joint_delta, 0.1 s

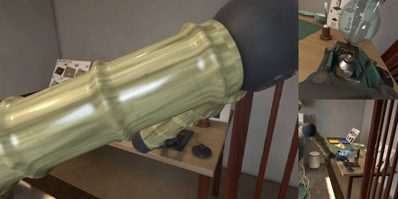R joints 120 35 36 127 -6 54 129, 765 -77 66, 88 35 -32, 37 -93 0, 53. Torso joints 519. Base. Camera 207 -612 473, 61 73 -31, 77 -64 -1

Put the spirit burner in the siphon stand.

R489488509474504488502490 B500500500
